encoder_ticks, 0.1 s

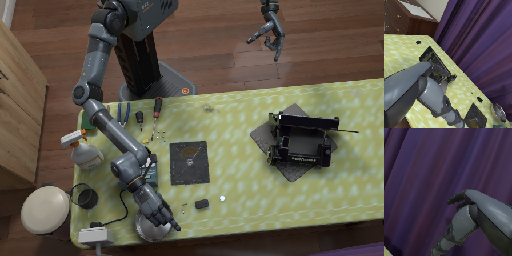R joints 25 64 -9 71 44 -21 36, 724 -610 976, 68 2 -73, 68 -38 62, 71, tips 17 -13 122, 29 105 124, 6 44 75, -13 40 67. L joints 56 63 -33 96 -90 54 -103, 610 52 1084, 1 -88 -47, -95 -16 27, 71, tips 17 13 122, 29 -105 124, 6 -44 75, -13 -40 67. Torso joints 550. Camera 894 -682 1994, -28 32 -90, 77 64 -1
2334,2779,1948,2861,2552,1804,2456,71,17,-13,122,29,105,124,6,44,75,-13,40,67,2680,2764,1676,3146,1023,2664,877,71,17,13,122,29,-105,124,6,-44,75,-13,-40,67,550

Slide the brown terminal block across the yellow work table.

2358,2767,1912,2830,2657,1713,2532,71,17,-13,122,29,105,123,6,44,75,-13,40,66,2678,2764,1676,3146,1023,2663,875,71,17,13,122,29,-105,123,6,-44,75,-13,-39,67,551
